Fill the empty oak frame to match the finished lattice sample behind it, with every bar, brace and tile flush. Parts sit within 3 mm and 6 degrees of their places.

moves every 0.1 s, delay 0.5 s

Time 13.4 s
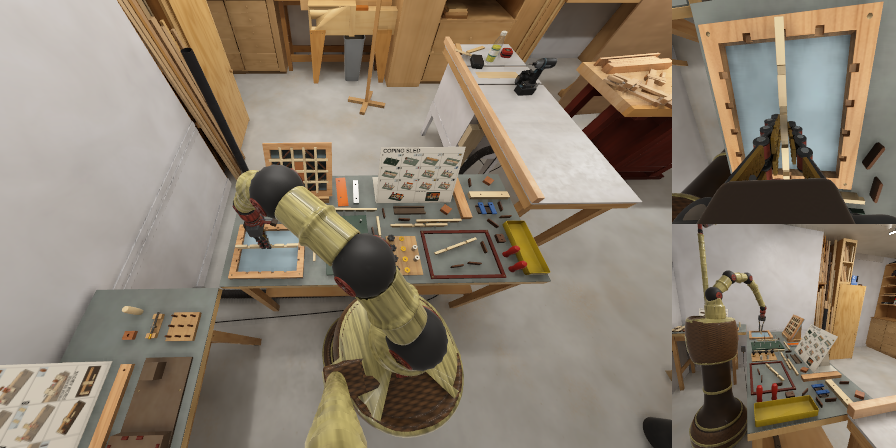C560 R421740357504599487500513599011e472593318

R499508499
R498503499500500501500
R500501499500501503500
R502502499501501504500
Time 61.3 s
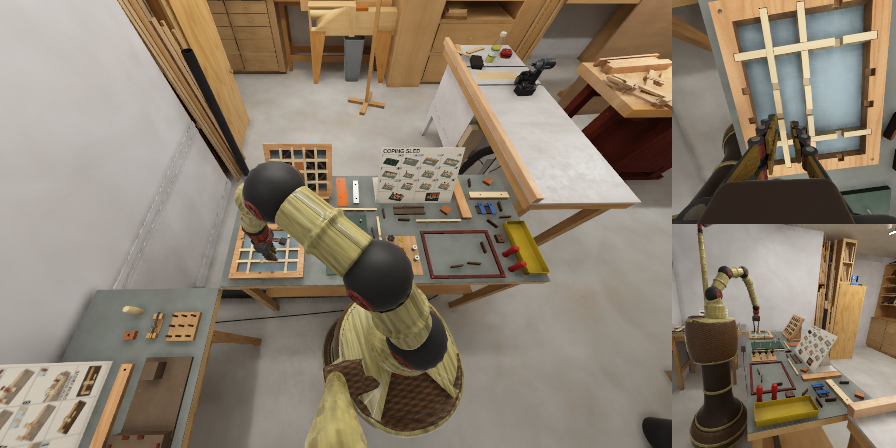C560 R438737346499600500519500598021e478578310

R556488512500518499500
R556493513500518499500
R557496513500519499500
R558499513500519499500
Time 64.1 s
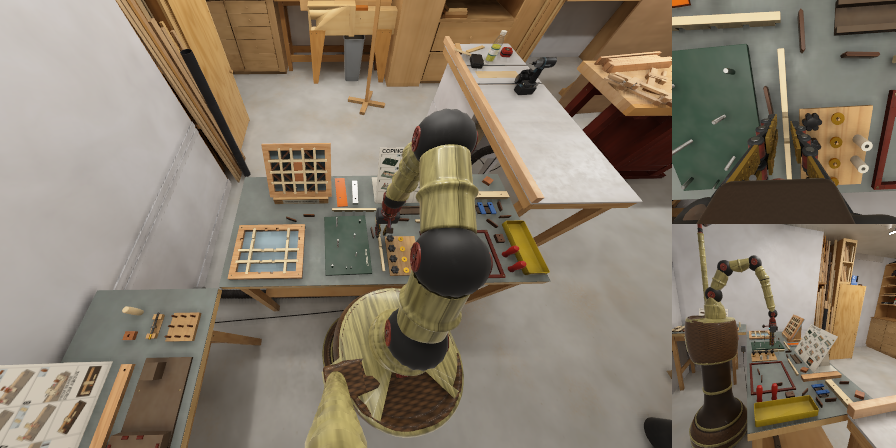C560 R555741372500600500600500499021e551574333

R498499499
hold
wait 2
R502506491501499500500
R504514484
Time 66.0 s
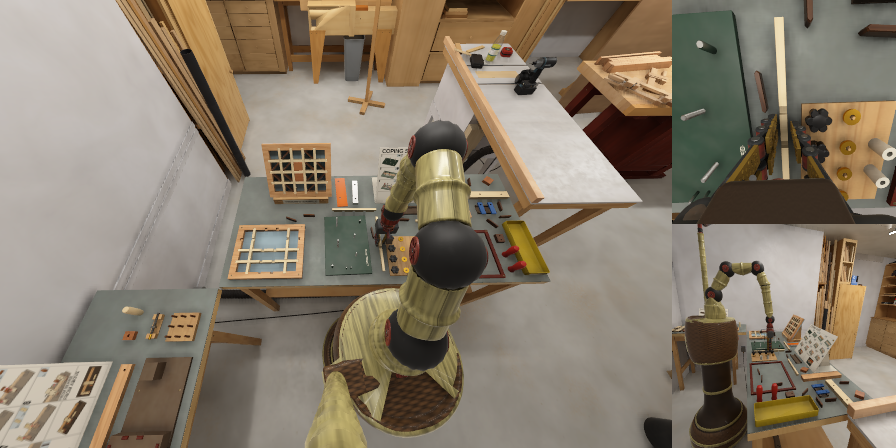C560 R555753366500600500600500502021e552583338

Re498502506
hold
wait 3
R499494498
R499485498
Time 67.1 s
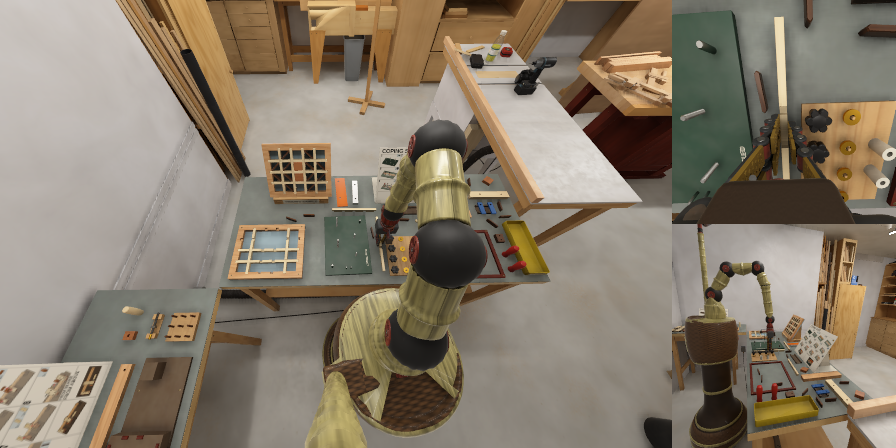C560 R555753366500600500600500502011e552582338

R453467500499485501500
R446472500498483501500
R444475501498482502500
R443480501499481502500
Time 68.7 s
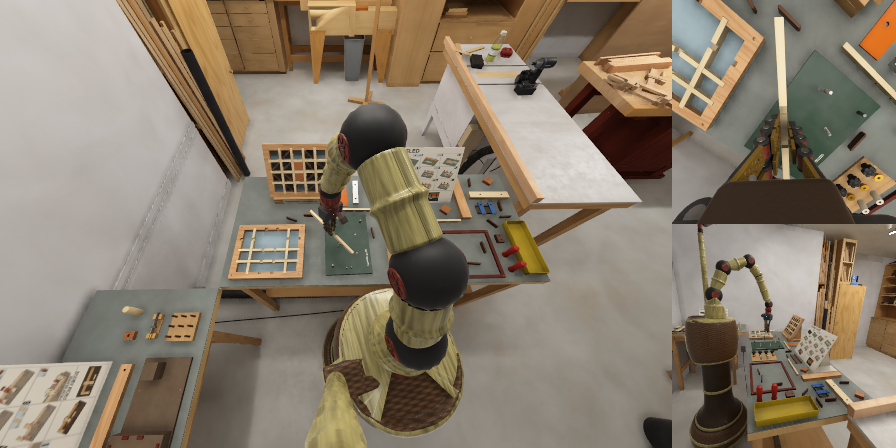C560 R486724368498600494568505573011e511565322

R442507500499481501500
R445515500498482501500
R448522501498483501500
R451526501499483501500
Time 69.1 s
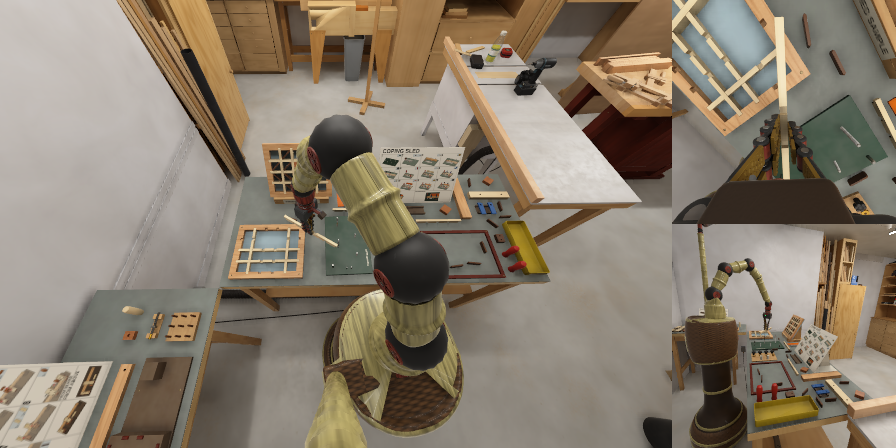C560 R465724369499600491548508587011e498571322

R456525500500485501500
R463521499500487501500
R472515500500490501500
R481510500500493501500
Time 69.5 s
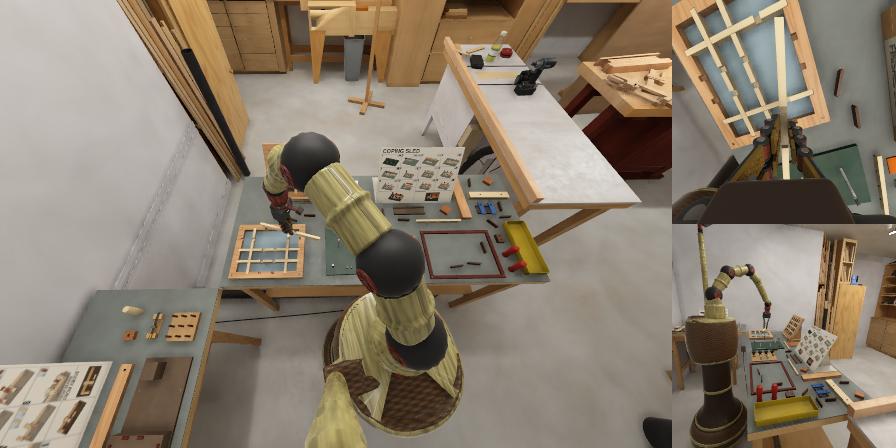C560 R443729370502599489524510597011e485583324

R489507500500496501500
R496505499
R500503499
hold
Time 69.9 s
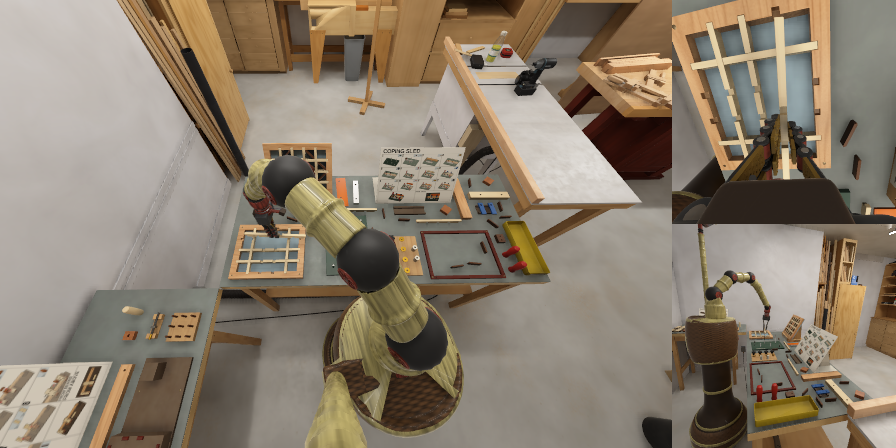C560 R425740370505599488503512599011e475596324

hold
hold
hold
hold
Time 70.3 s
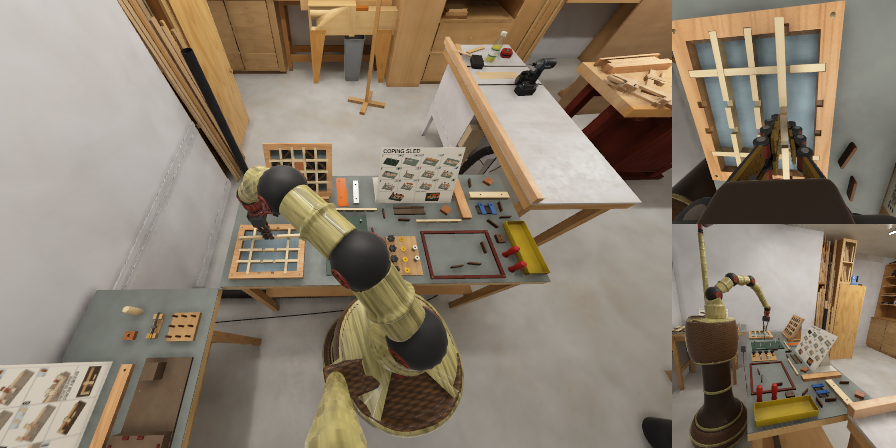C560 R421742370505599488499512599011e473600325

R502497500
hold
hold
R502498499
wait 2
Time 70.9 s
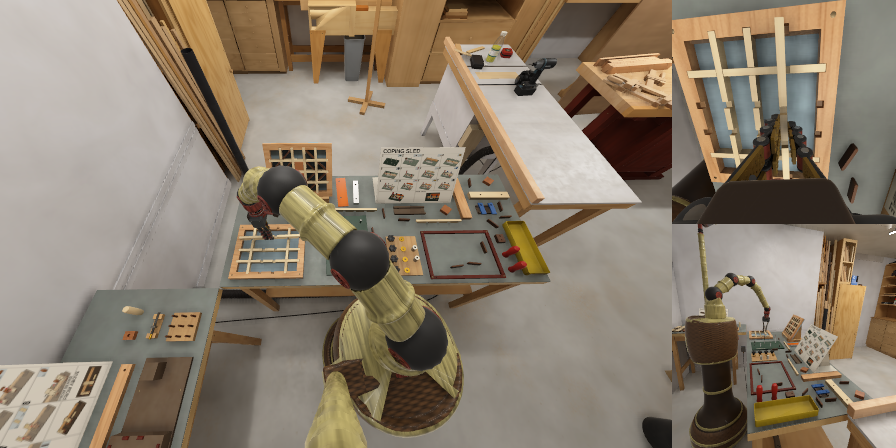C560 R421743370504599488499512599011e473600325

R501503499500500501500
R501507499499500501500
R500507499
R498502500
R499500500501501502500
R501501499501501504500
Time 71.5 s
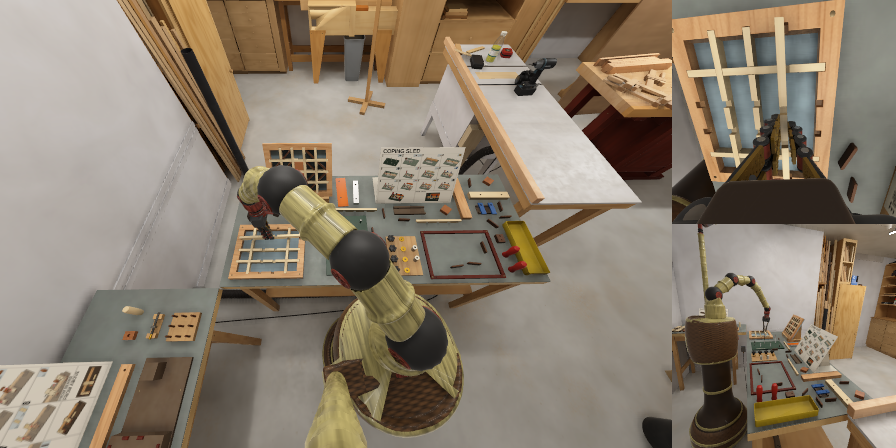C560 R421743371504599488499512599011e473600325

R503501499
R503499499
R502502499499500500500
R502505499
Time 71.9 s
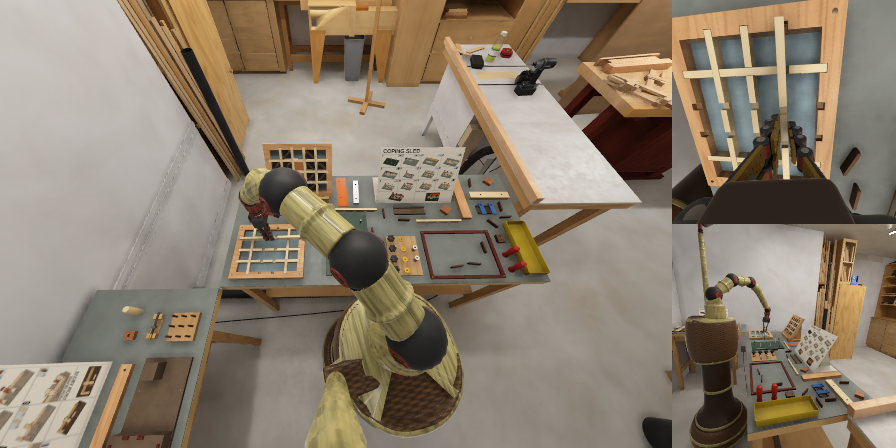C560 R421746370504599487499513599011e472603326

R501505499
R501502499
R501500500
R501500501
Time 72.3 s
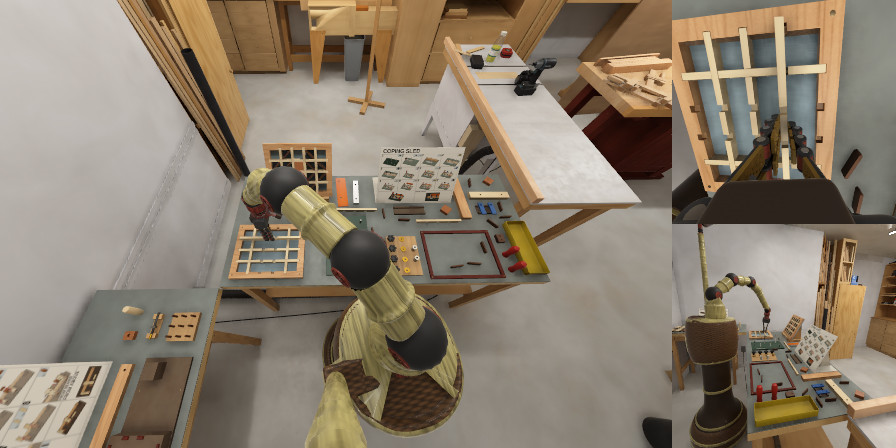C560 R421746371500599488499512599011e473602326

R501500502
R501500503
R502500501502500501500
R501500499505500501500
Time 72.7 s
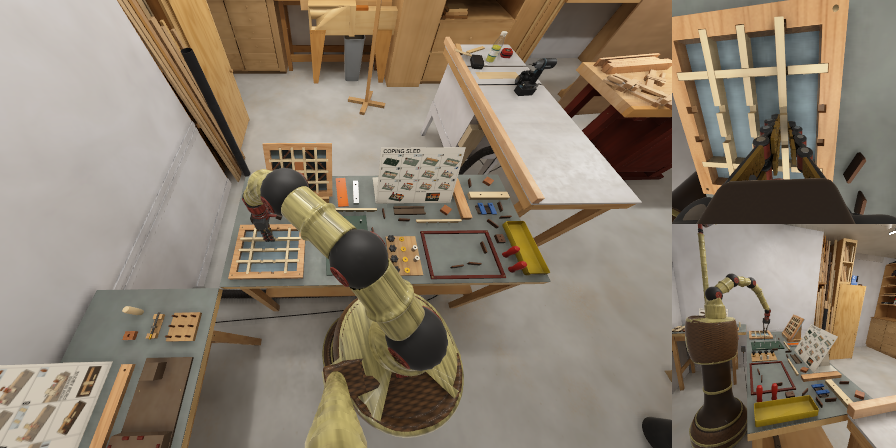C560 R421749370500599487499513599011e473604327

R501501498508500500500
R501502497509500500500
R501501497507500500500
R501501497504500500500
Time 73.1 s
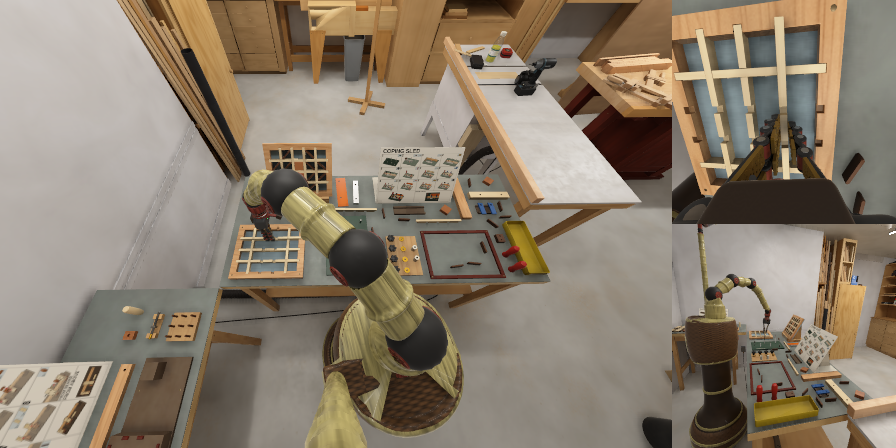C560 R421749371500599487499513599011e473605327

hold
hold
hold
hold
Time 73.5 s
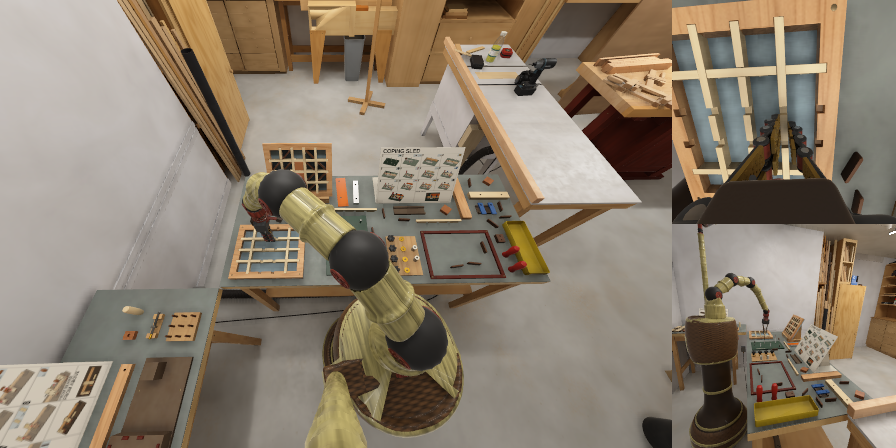C560 R421751371500600498499502600011e472602324

hold
R501498498500500501510
R501498498500500501507
hold
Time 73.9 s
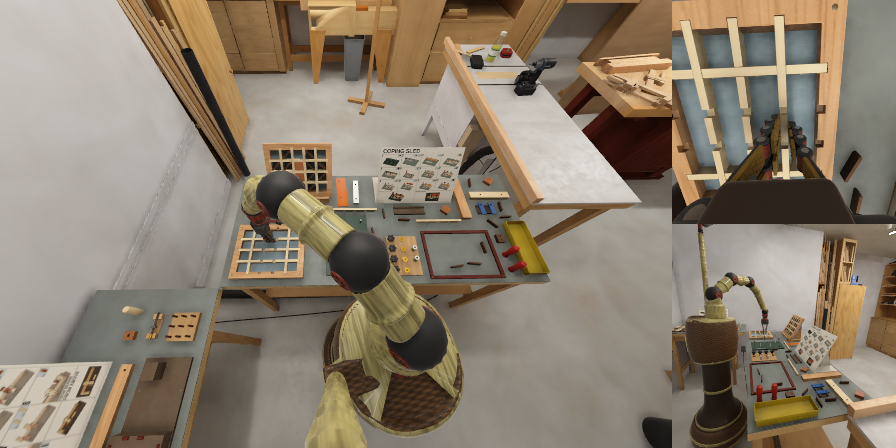C560 R421751370500600499499501600011e472602323

R501498498500500500500
hold
hold
hold
hold
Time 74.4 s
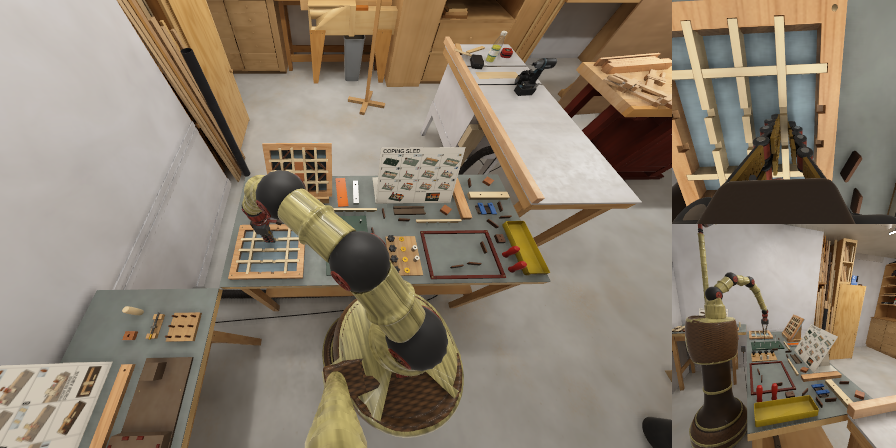C560 R421751370500600499499501600016e472602323

hold
R501488499
R503478500500500500503
R514469502
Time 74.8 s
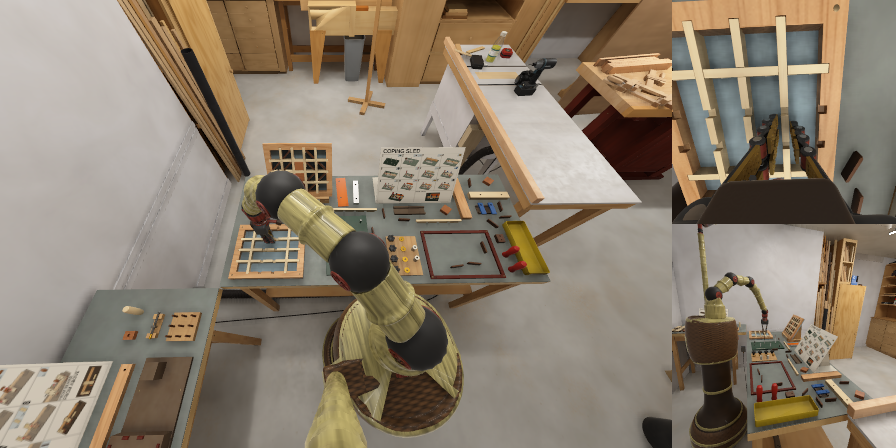C560 R421751370500600499499501600018e472602323

R530469502
R545471504
R553473506
R557476507
R556477507
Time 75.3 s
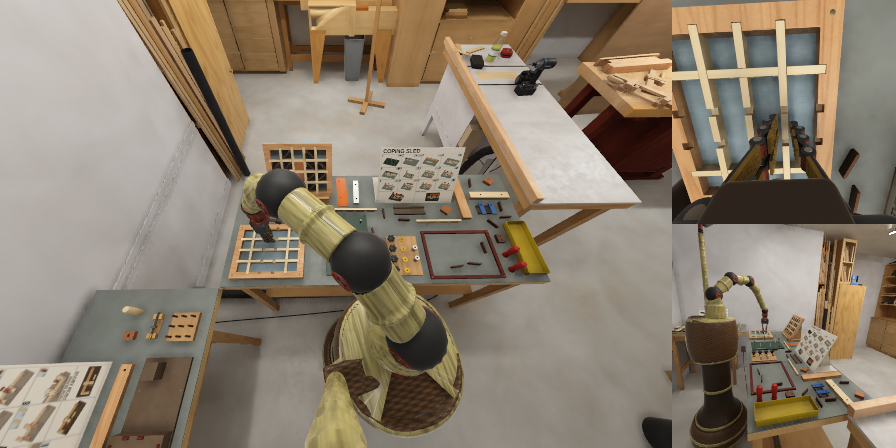C560 R423745371500600499499501600018e474596322

R556478507
R558480507
R560486507
R561492507500500499500
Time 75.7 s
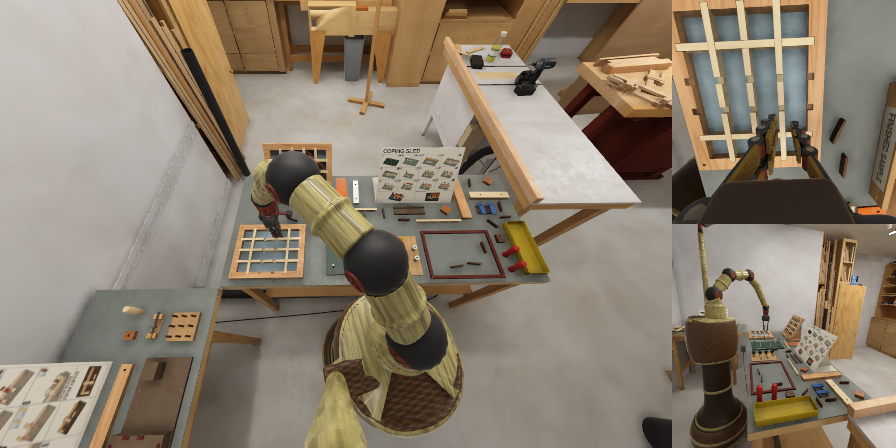C560 R439735373499600499499501600021e486583323

R561497507
R560498508
R561499507
R561499507
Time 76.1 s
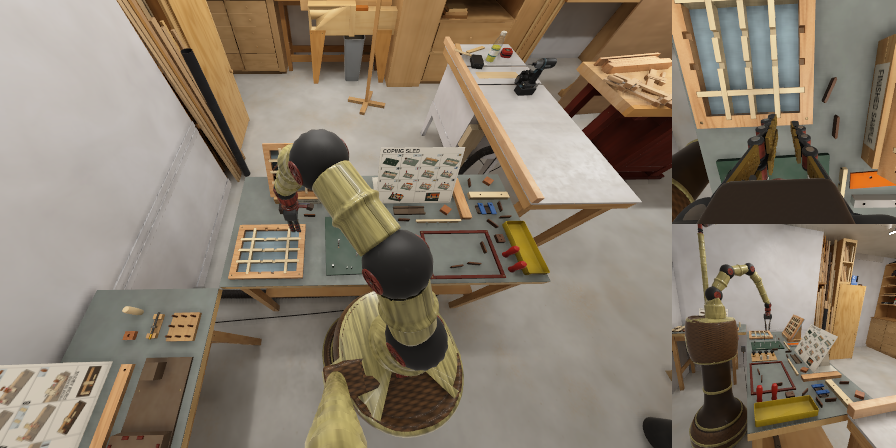C560 R464727376499600499499501600021e499573323

R561499507
R561499508
R562499508
R561499508
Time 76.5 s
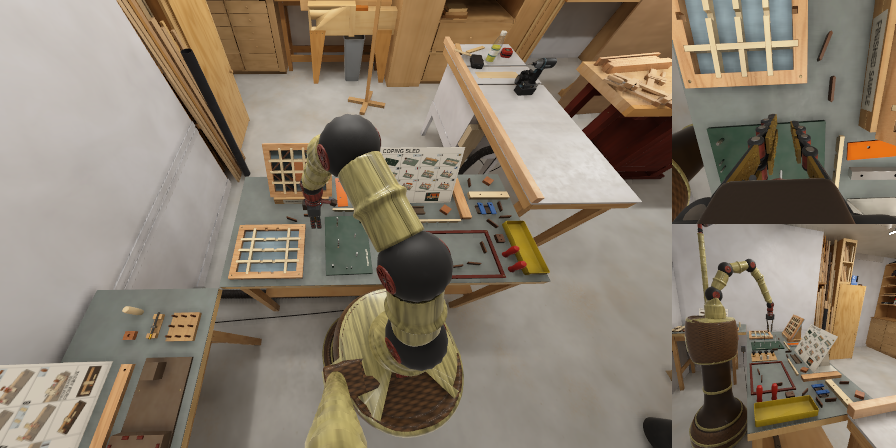C560 R484727378499600499499501600021e512569326

R561499507
R561499507
R562498507
R562498508
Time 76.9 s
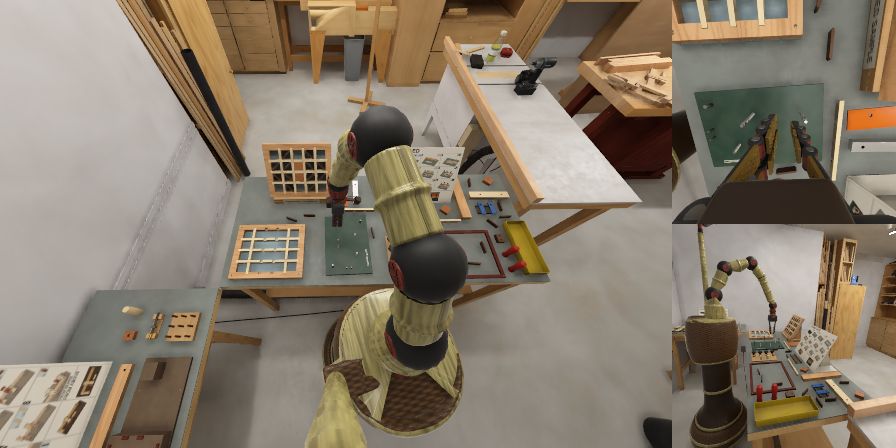C560 R511727382499600499499501600021e525568328

R561499508501500498500
R561499508
R560499507
R561499508
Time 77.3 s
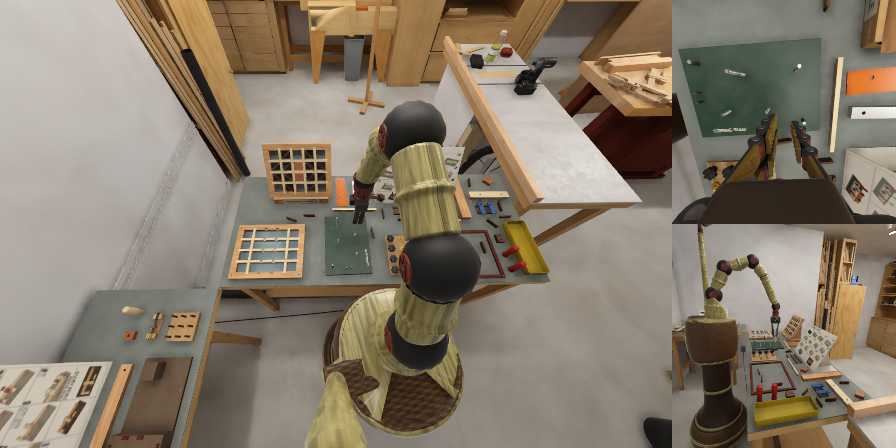C560 R532727384499600499499501600021e539568330

R560499507
R561498508
R560498507
R560498508
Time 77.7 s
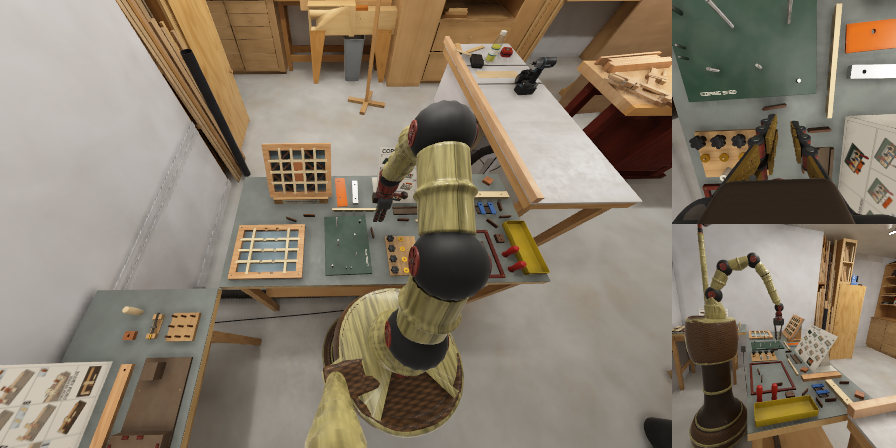C560 R556727387499600500499500600021e552569331

R560500507
R559501508
R558507507
R557512507
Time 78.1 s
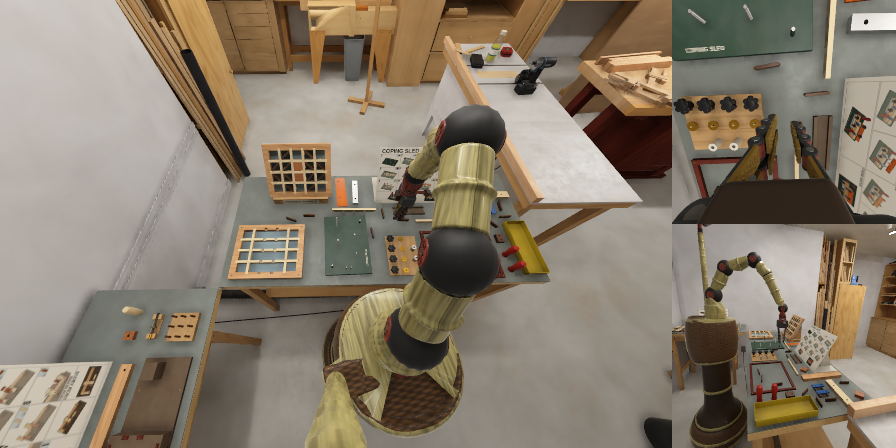C560 R583727391499600500499500600021e566572331

R555517506
R551519506
R544518505
R536514504
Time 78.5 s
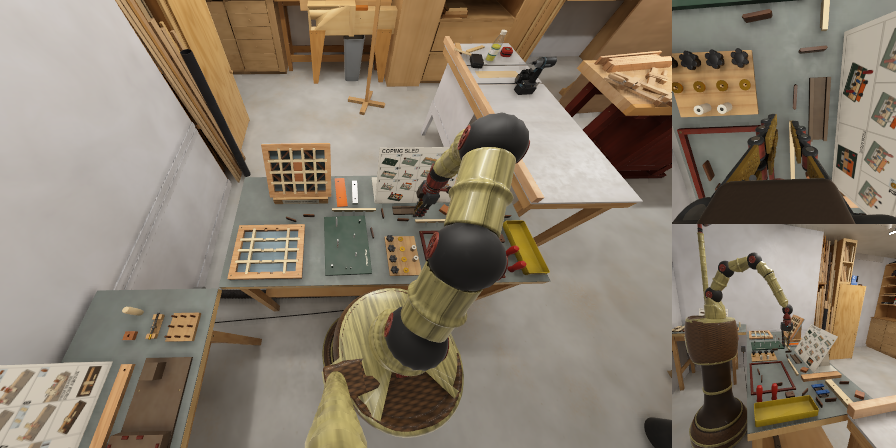C560 R603728393499600500499500600021e579578333

R526509503
R517506501
R508504500
R502504499
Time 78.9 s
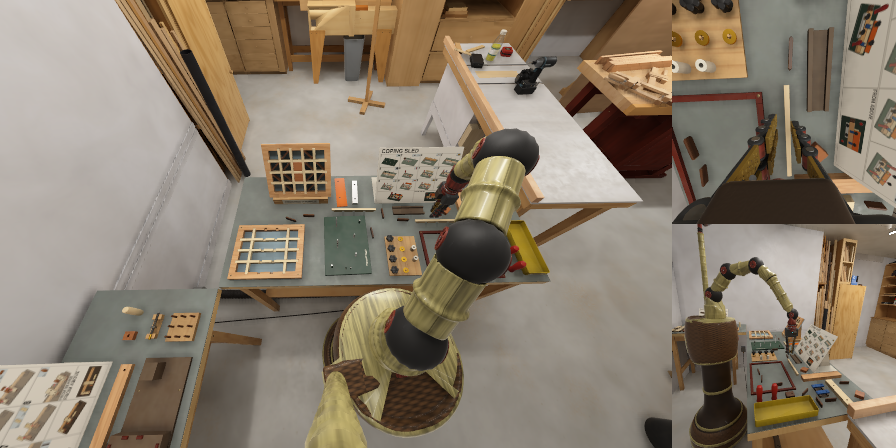C560 R627736396499600500499500600021e590589335

hold
hold
hold
R499498499
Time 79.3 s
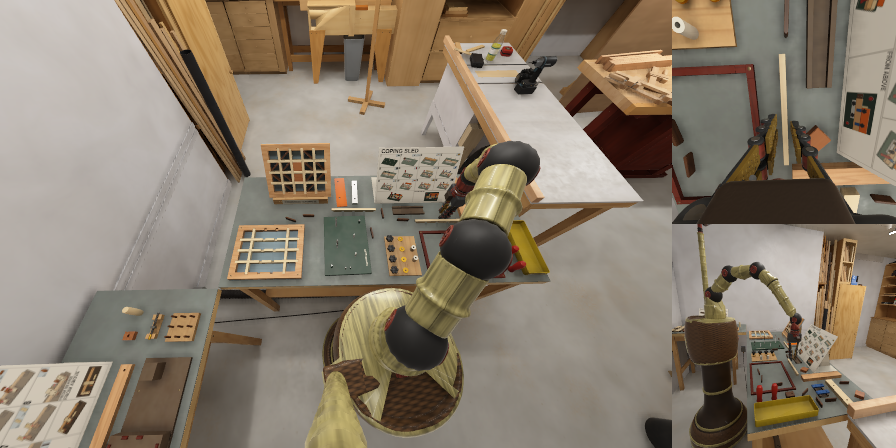C560 R635740397499600500499500600021e595595335

hold
hold
hold
R497498498
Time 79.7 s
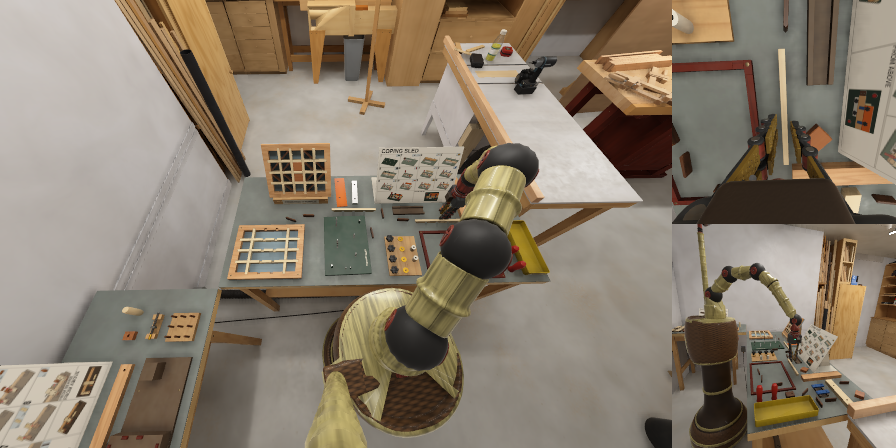C560 R635741397500600500499500600021e595595336

hold
hold
R499498499
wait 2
R507506499
R515513499
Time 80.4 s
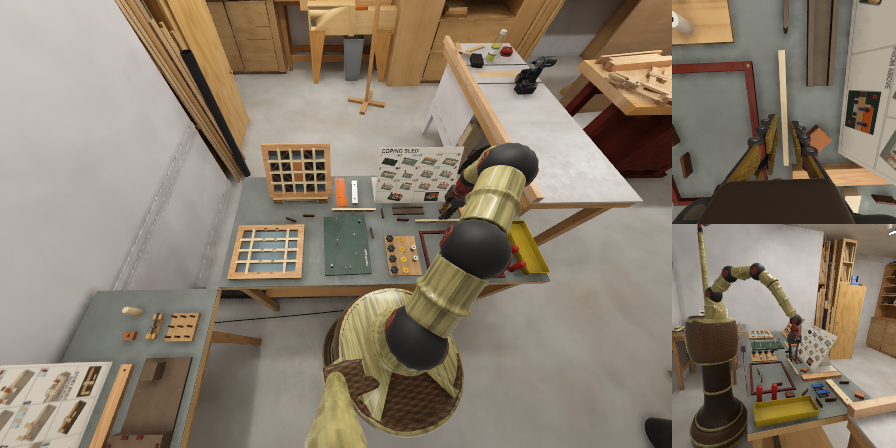C560 R635741397500600500499500600021e595595336

R517519498
R513517499
R506516499
R500513499
R498510499
R498507499
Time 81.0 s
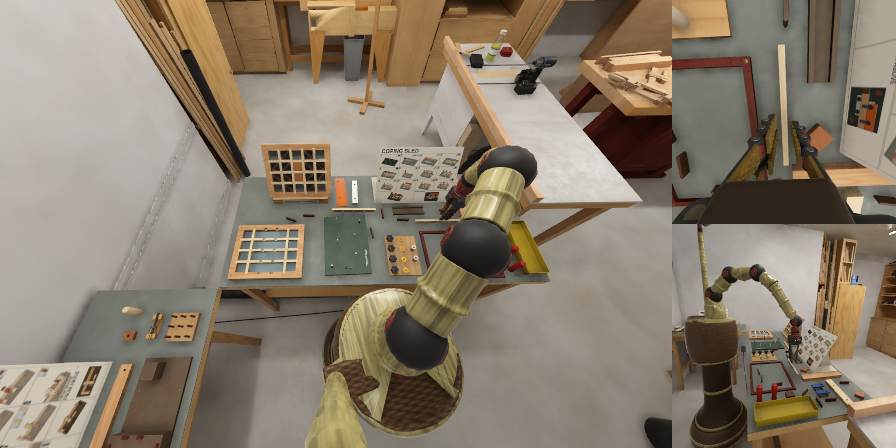C560 R639746397500600500499500600021e598601337

hold
hold
hold
hold
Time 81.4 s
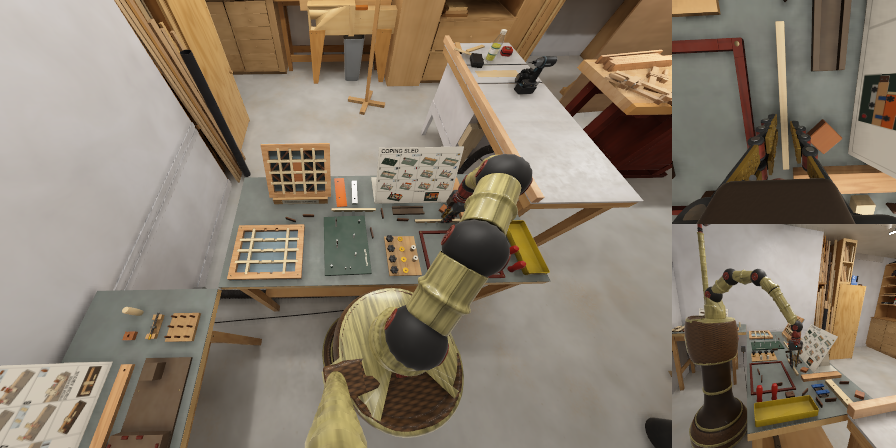C560 R641752397500600500499500600021e599606337

R499498498500500500479
hold
R500498499
hold
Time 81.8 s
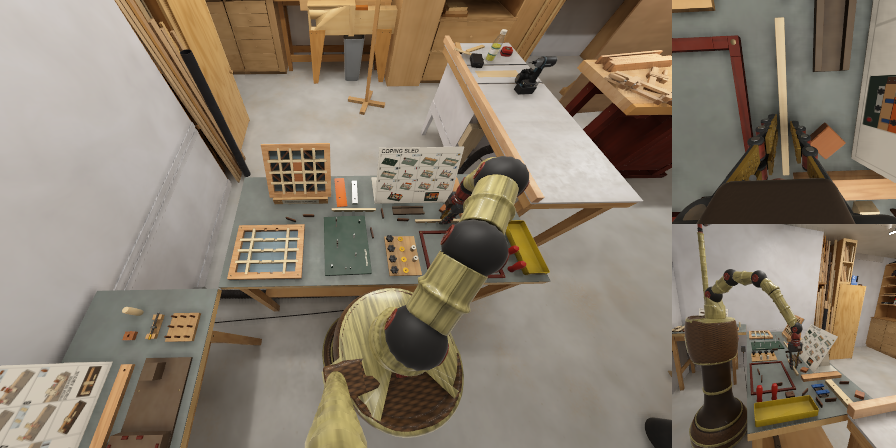C560 R641753397500600500499500600021e599607338

hold
hold
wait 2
R499496499
R499489499
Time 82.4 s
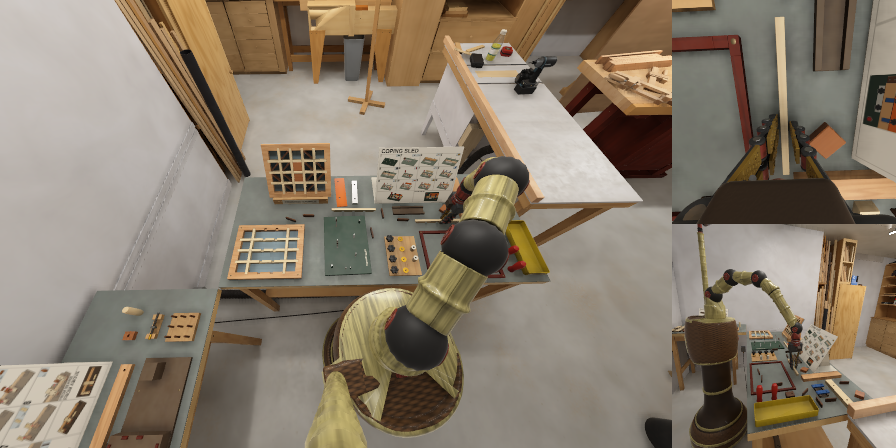C560 R641753397500600500499500600012e600607338

R498478498
R495465498500501500500
R490457497500502500500
R475457494499505500500
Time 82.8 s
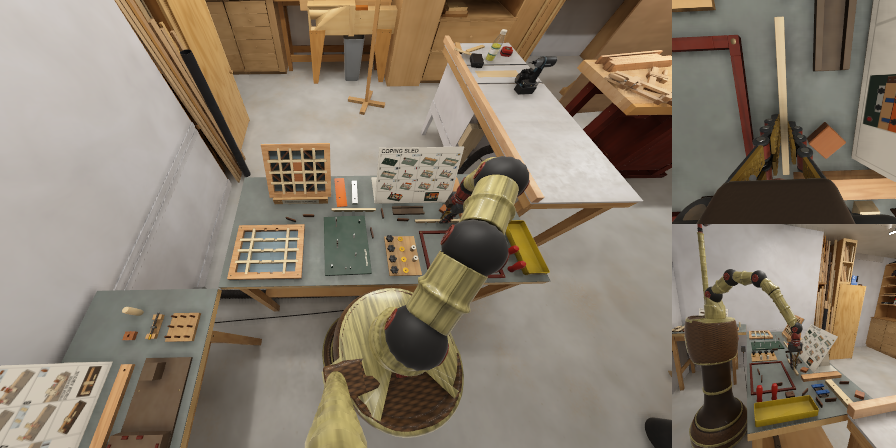C560 R641753397500600500499500600011e600607338

R459463490499508501500
R448469487499510501500
R445473487499510501500
R444478487498510501500
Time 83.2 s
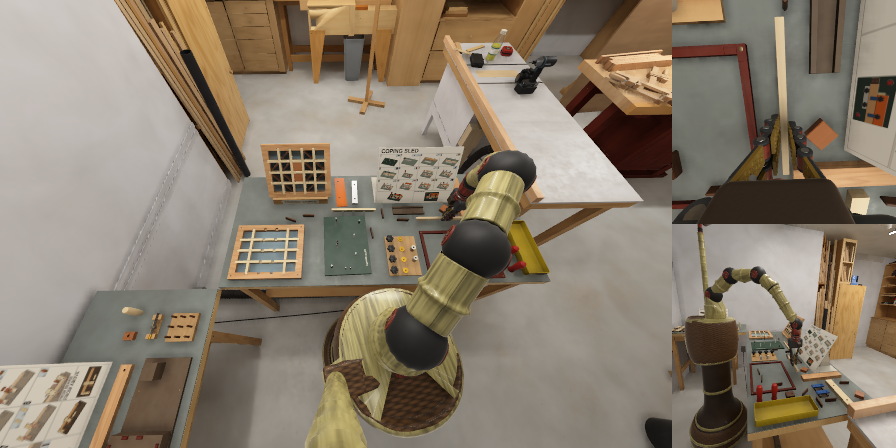C560 R638740397500600501501499600011e597597335

R444482487498511502500
R442489486498511502500
R441494486499512501500
R440498486499512501500
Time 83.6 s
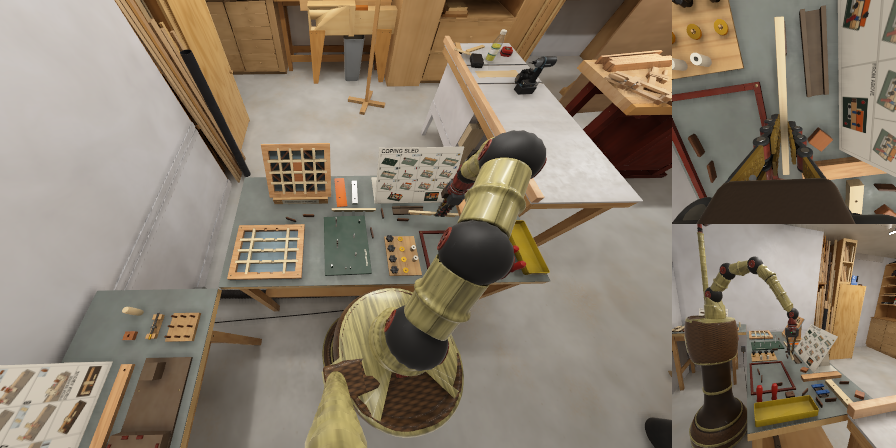C560 R619728393500600500514500599011e586581332

R440498486499512502500
R440498486499511502500
R440499486500511502500
R440499486500511502500
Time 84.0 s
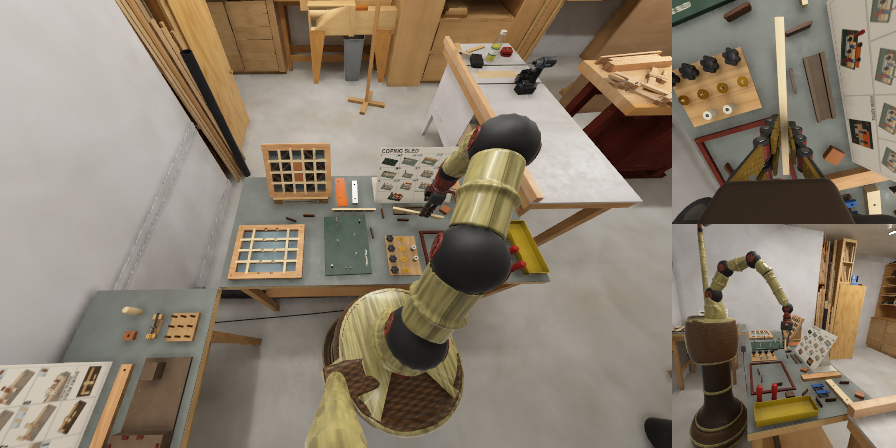C560 R599724389500600498528502596011e574572329

R440499486499512502500
R440498486499512502500
R440499486499512502500
R440499486500511502500
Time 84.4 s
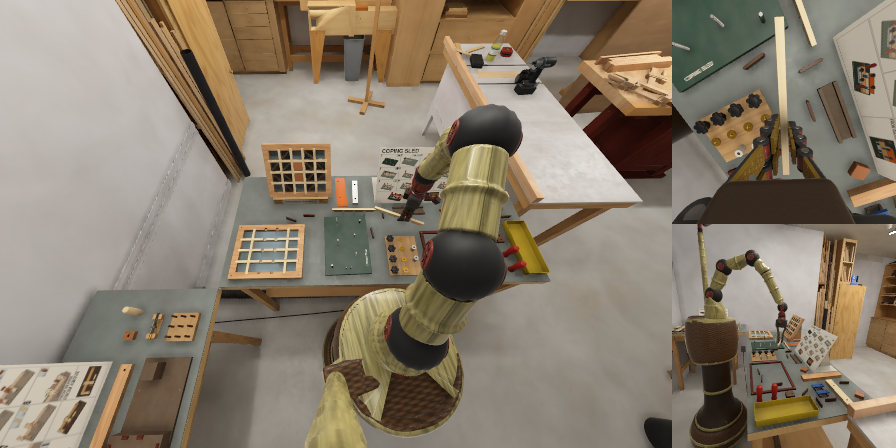C560 R572724383498600498544503590011e562568328

R440499485499511502500
R441498487500512502500
R441498487499512502500
R440499486499512502500
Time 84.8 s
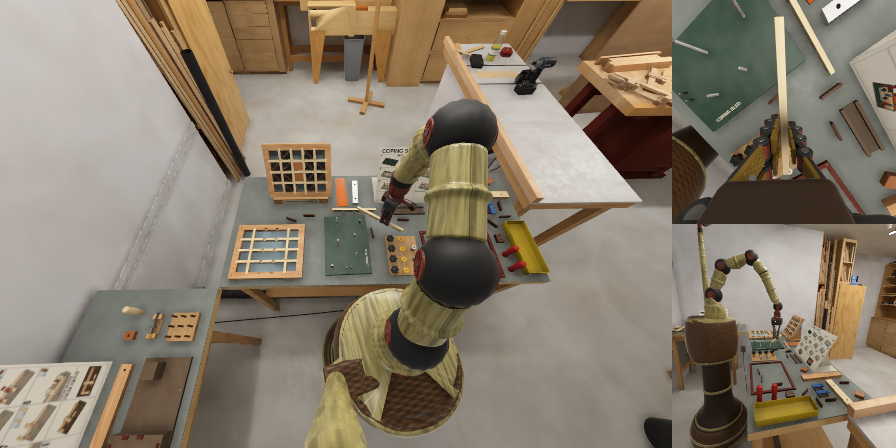C560 R549724378497600497559504581011e549565326

R440499486499511502500
R441499487500511502500
R441499487500511503500
R441499486500512503500
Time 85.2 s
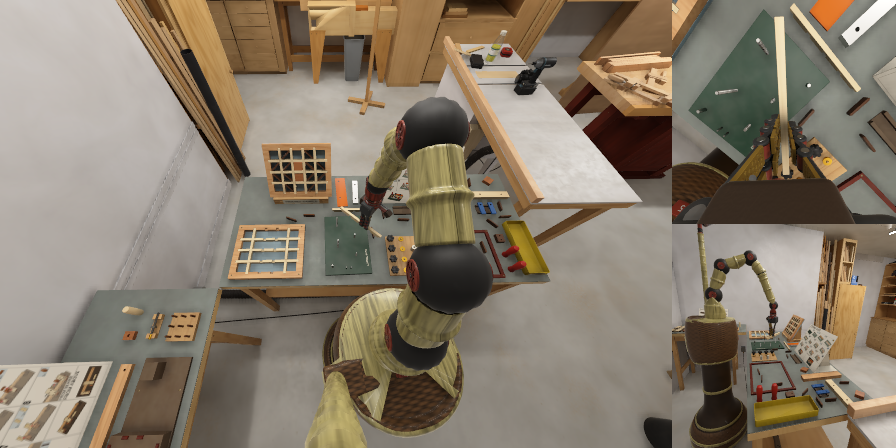C560 R529724374496600497569505572011e537563324

R441499486500512503500
R442498487500512502500
R442498487499511502500
R441498487499511502500
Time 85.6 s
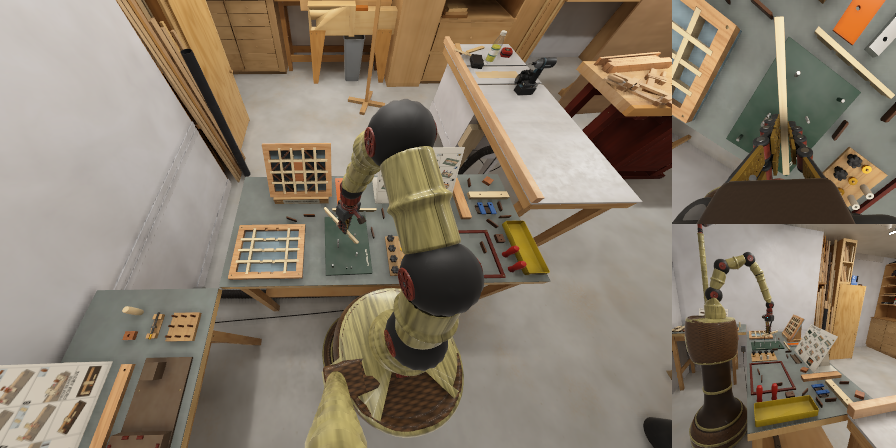C560 R505724369494600498580506560011e523563322

R441499487500512503500
R441500487500512503500
R442502487500511503500
R442508488500511502500
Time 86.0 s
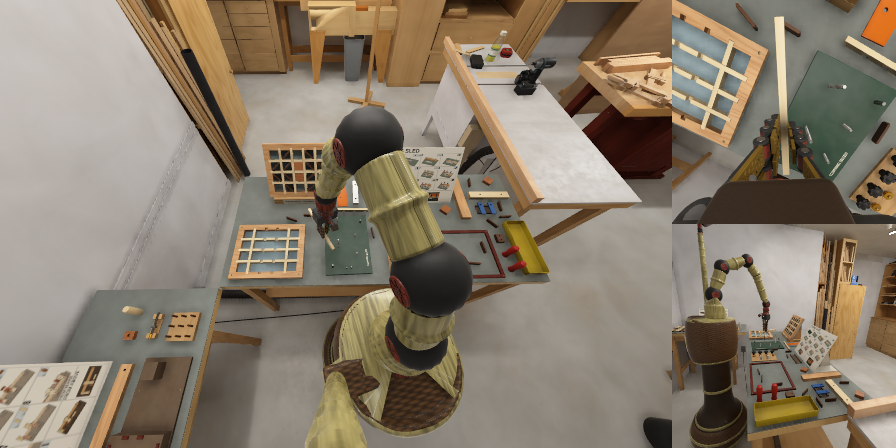C560 R482724364493600499588507546011e511563318

R444514488500511502500
R445519488500511502500
R445519488500511503500
R446520488500511503500
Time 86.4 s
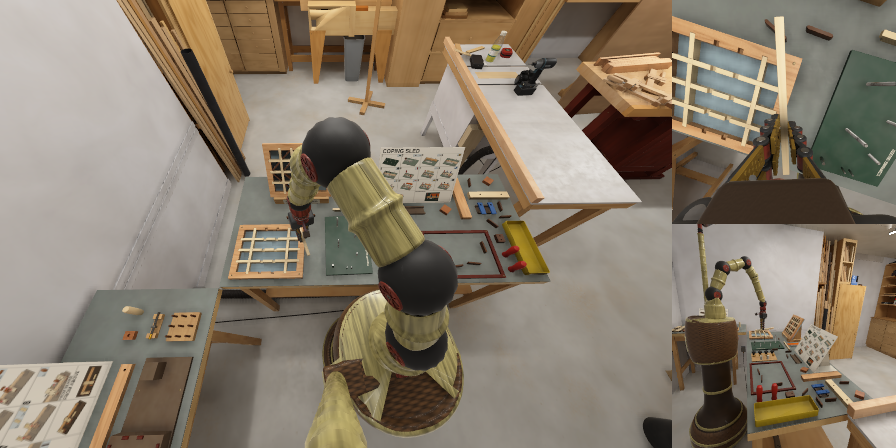C560 R458725359491600500594509532011e498566315

R449519488501510502500
R456516490501509502500
R464513492501507502500
R474509494500505502500
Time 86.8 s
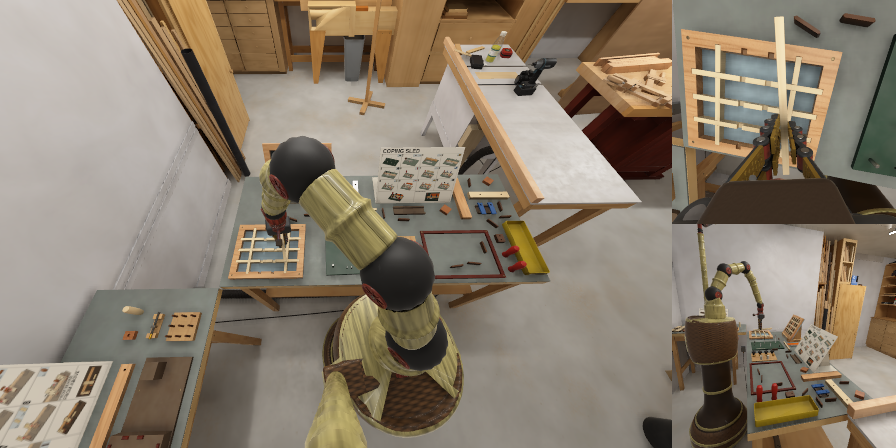C560 R436732354490600501598509517011e484574313

R482506496500503502500
R491504498
R498504499
hold
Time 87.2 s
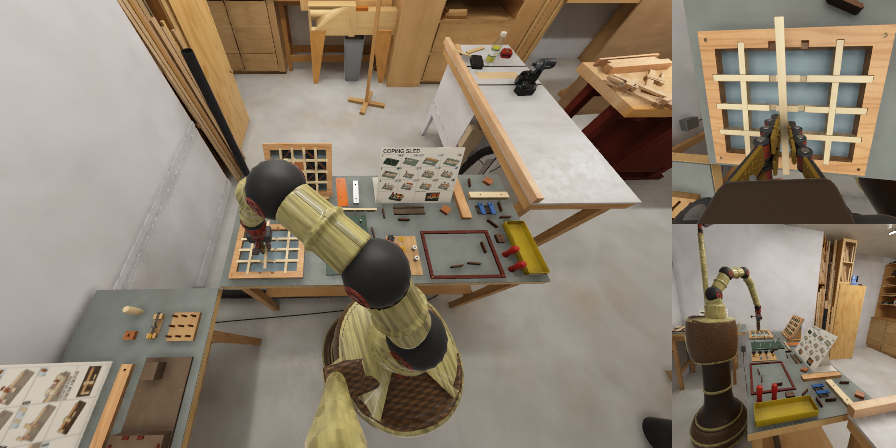C560 R418739351489599503599510504011e474584311

hold
R501498499
hold
hold
